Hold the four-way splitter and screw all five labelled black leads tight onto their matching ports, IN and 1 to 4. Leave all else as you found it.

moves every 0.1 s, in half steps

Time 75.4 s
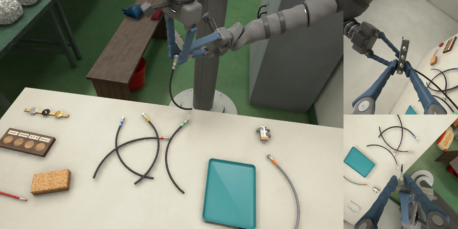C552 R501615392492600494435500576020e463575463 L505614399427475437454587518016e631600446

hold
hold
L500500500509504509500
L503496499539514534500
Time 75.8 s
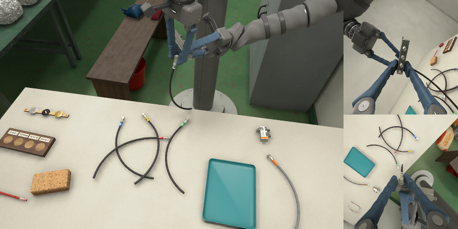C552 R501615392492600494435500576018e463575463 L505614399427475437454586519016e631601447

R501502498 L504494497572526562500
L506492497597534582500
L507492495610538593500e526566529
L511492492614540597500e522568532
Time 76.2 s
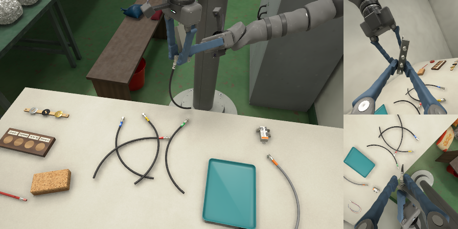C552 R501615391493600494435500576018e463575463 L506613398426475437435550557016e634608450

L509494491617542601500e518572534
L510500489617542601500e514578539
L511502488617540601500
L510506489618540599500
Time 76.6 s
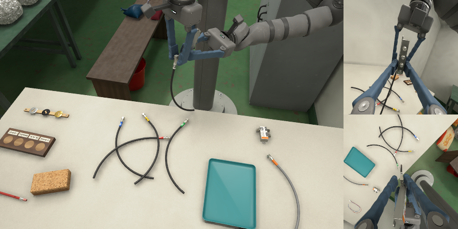C552 R501615391493600494435500576018e464575463 L507613397426475438444472578016e637619455

L507508490618540599500
L505510491618540599500
L505512491617540601500e480594557
L501512494617540601500e471596561
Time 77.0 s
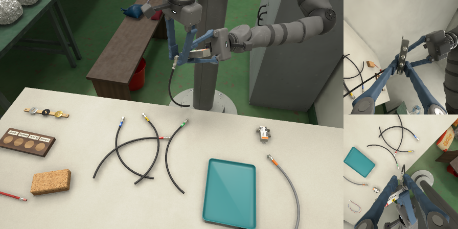C552 R501615391493600494435500576018e464575463 L508614395426475438490413548016e635633463

L500514496617540601500
L498514499619540602500
L497514501618540599500
L496512503618540599500
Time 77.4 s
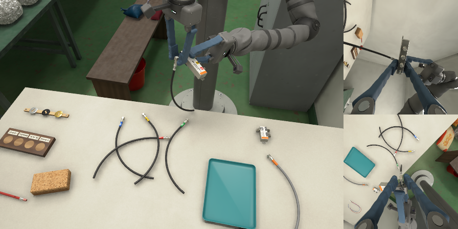C552 R501615391493600494435500576018e464575463 L508616395426474438543411485016e629647472

L493510505617540601500
L492506507617540601500
L491504509609538594500
L495502506580526568500
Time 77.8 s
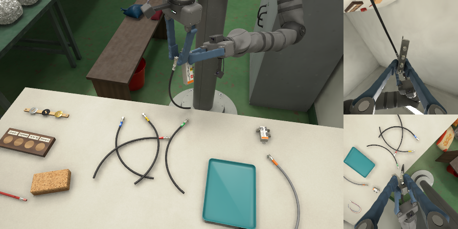C552 R501615391493600494435500576018e464575463 L506618396426474438567468433016e622656481

L495500504545516539500
L499500502
hold
hold
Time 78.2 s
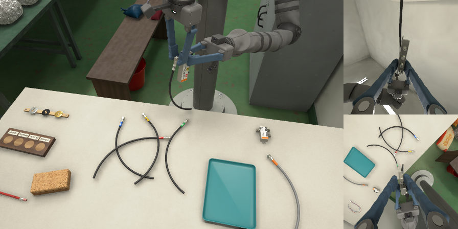C552 R501615391492600494435500576018e464575463 L506618396426474438566493425016e620658483

hold
hold
R500500500500500500489 L500500500500500500500
hold
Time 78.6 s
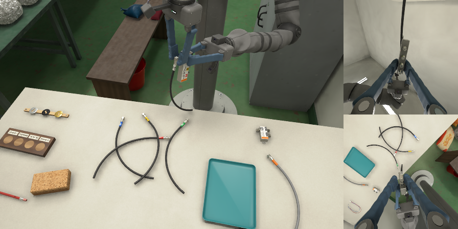C552 R501615391492600494435500576018e464575463 L506618396426474438566494425016e620658483

hold
hold
hold
hold
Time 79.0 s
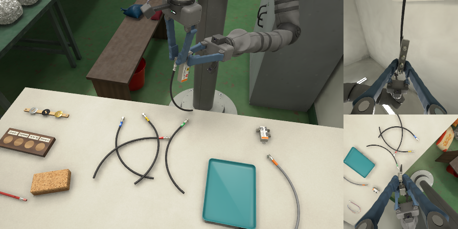C552 R501615391492600494435500576011e463575463 L506618396427474437566494425016e620658483

R503498499498500499495
hold
L498500504492498494500
L500500500463488467500
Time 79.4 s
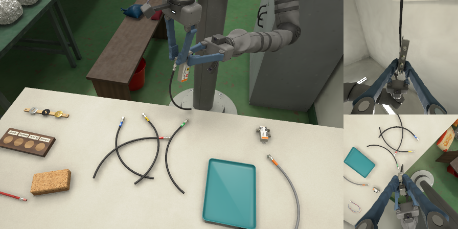C552 R501615391492599493435500576011e463575463 L506618396427474437566493425016e620658483

L502500496430476439500
L505496496402468416500e543458457
L505494494389462405500e550446447
L507492495383460399500e556434439
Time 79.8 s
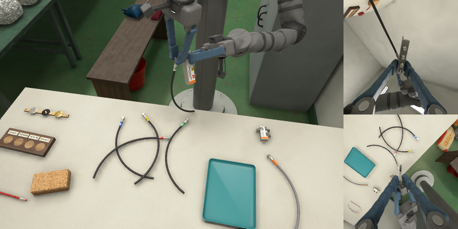C552 R501615391493599493435500576010e463575463 L507617395427474437564443448016e624654479

R502498501500500500504 L506490497381460398500e556424435
L505488498381460398500
L504486500381460398500
L504486502381460398500
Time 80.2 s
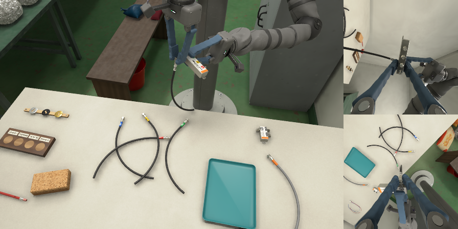C552 R501615391492599493435500576010e463575463 L508616395426475437526404508016e632642469

L503484504381460398500
L500486504381460400500
L498486508381460400500e515402445
L495488509381462400500
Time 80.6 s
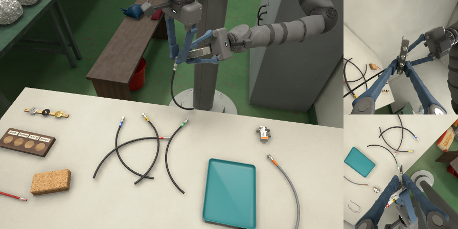C552 R501615392492599493435500576010e463575463 L508614395426475437470428563016e636628459

L494490511382460401500
L492492512382462401500
L492496512382462401500e489418460
L490498511381462400500e482418461
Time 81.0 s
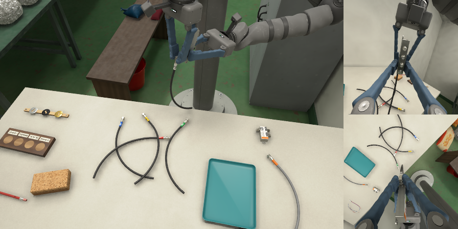C552 R501615392492599493435500576010e463575463 L507613397427476437435500576016e636615453

L490500511381462400500e477420466
L490504511381462400500e472424467
L491504509389464406500e470430471
L492504507419474431500
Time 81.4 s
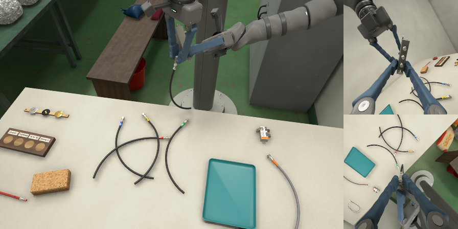C552 R501615392492599494435500576010e463575463 L506614398427475436442571539016e632603448

hold
hold
hold
hold
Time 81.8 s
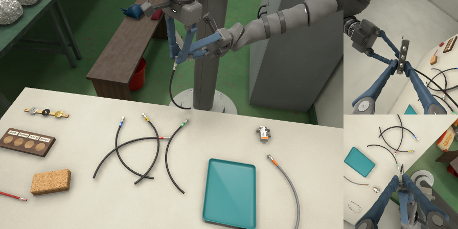C552 R501615392493600493435500576010e463575463 L506614398427475436454587519016e631599446

hold
R500500500
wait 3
R500500500500500500510
R500500500500500500508
hold
R501502498
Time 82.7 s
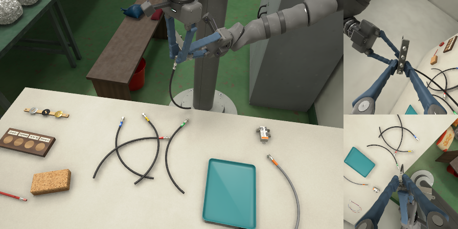C552 R501615392493600494435500576012e463575463 L506614398427475436454587518016e631599446

hold
hold
hold
hold
L500500500504502502500
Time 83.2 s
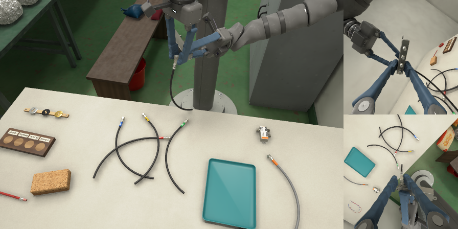C552 R501615392493600493435500576018e463575463 L505614399427475437454587519016e630599446

R502500501505500496500 L502496501530510525500
R504502502506500492500 L503494499561520552500
R504502502506500492500 L506492497588530575500
L507492495601536588500e526562524
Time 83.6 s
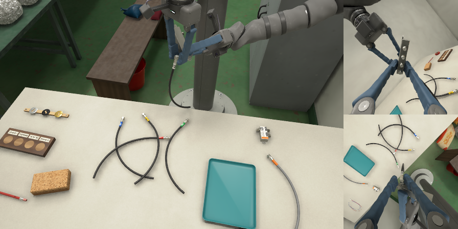C552 R501615392495600496435500576018e464575463 L506614398427476437441569542016e633604448

L508492493607538594500
R502500501501500498500 L509494491609538594500
L510496489610538593500
R500500500 L510500489610536593500
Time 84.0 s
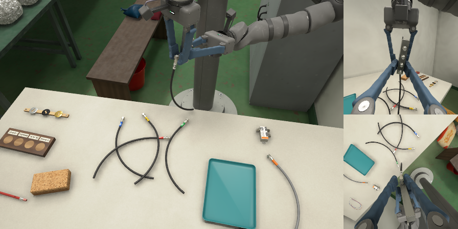C552 R502615392497600497435500576018e464575463 L507613397426475438435503576016e636614452

L510504489610536593500e508576538
L508506488611536595500e501580541
L507508490611538595500e495582545
L505510491611538595500e489586548
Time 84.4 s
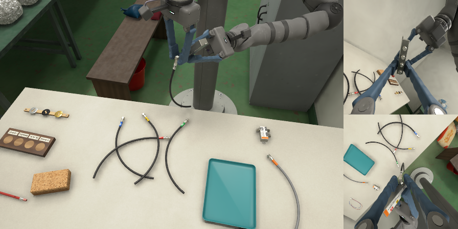C552 R501615392497600497435500576018e464575463 L508613396426475438466433567016e637625458

L504510493609538594500
L501510494609536594500
L499512497609536594500
L498514499606536591500
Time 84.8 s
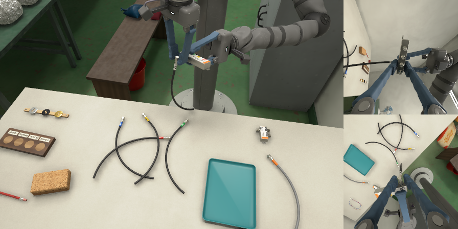C552 R501615392497600497435500576018e464575463 L508615395426475438517403519016e634639466

L498512499580528571500
L498508499550516544500
hold
L500500500508502506500
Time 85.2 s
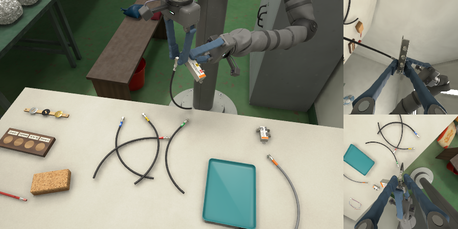C552 R502615392497600497435500576018e464575463 L508616395426474438546413482016e629648473

hold
hold
hold
hold
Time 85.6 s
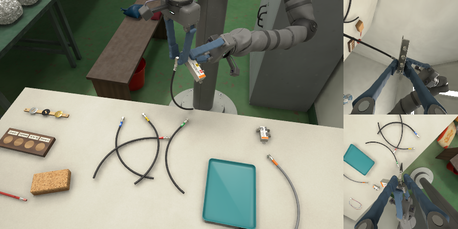C552 R502615392497600497435500576018e464575463 L508616395426474438546413481016e629648473

L500500500
R500500500500500500482
hold
hold
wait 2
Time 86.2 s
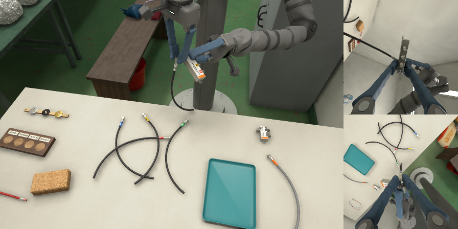C552 R502615392497600497435500576010e464575463 L508616395426474438546413481016e629648473

hold
hold
hold
L501498498496498495500
L501498498481494484500
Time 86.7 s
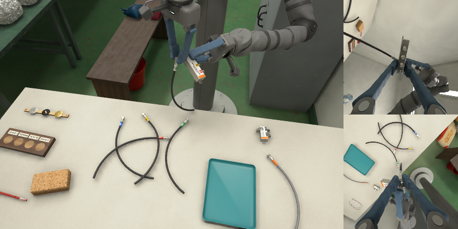C552 R502615392497600497435501576010e464575463 L508616395426474438546413481016e629648473

L501496498467488472500
L503494499457486462500
L503494499451484459500
L503492499448482457500e522452466
